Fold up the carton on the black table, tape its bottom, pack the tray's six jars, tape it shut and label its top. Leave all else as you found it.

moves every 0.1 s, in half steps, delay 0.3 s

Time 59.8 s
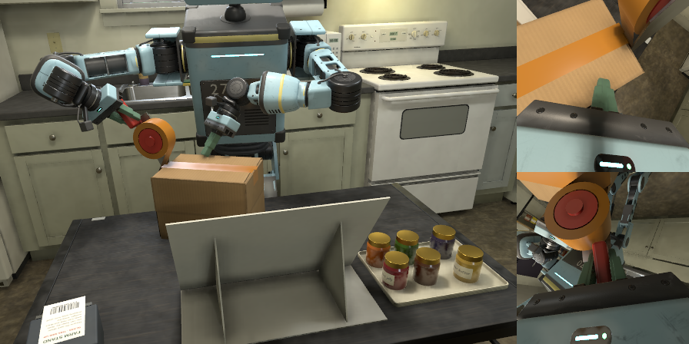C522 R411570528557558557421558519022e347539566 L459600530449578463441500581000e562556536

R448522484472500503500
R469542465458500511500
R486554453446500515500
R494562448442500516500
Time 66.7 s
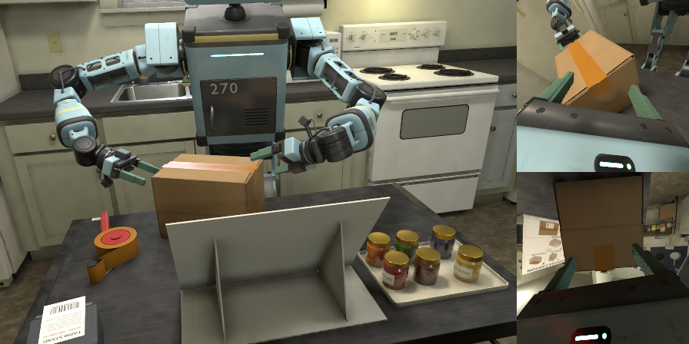C522 R422612520593531480518511598100e340554590 L503598504419538545559558556100e582568548

R516522501506504491500e512538506 L501536494562458494500
R516530498e516544505 L500538493566456491500
R515536497e518546504 L496554495552466494500
R512538496e519548506 L493580500526482498500
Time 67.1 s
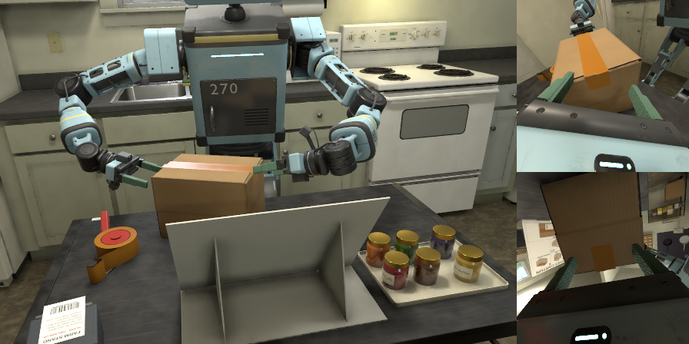C522 R424613521595522477524501597100e341562594 L503604503412529538546535581100e584573551

R509532498e518538507 L491578502
R506516498e512522506 L494546499500500500500
R502504499e505510504 L497516500
hold
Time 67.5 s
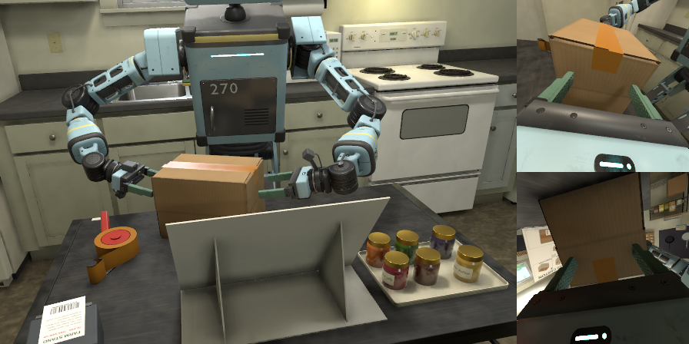C522 R427620521595521476524500597100e345572595 L503617502405520524525500597100e584580556

hold
hold
hold
R515500494500498500500 L494502502500498500500
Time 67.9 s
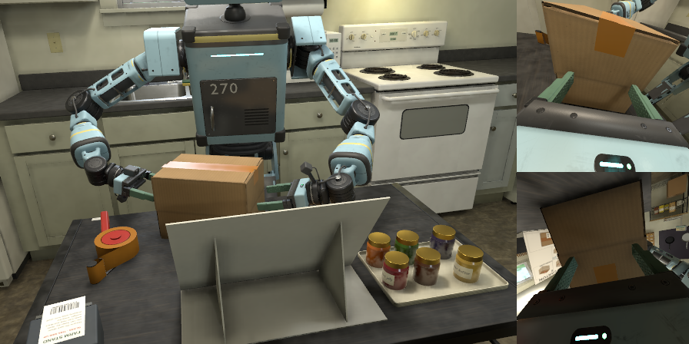C522 R428623521595521476524500597100e347575596 L502623503405520524525500597100e580582555

R526500488e517528493 L488500507500496500500
R528502487500498500500e519532496 L484500509
R523500488500498500500e515524494 L486500508500498500500
R516498491e511518494 L486500505
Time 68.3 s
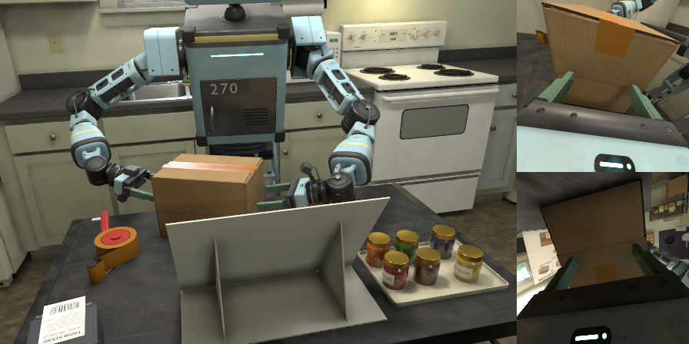C522 R429623520595521477524500597100e347576595 L501623503405520524524500597100e580582556

R513500498e510514500 L488500501
L487500502
hold
R512500503 L487500502500498500500
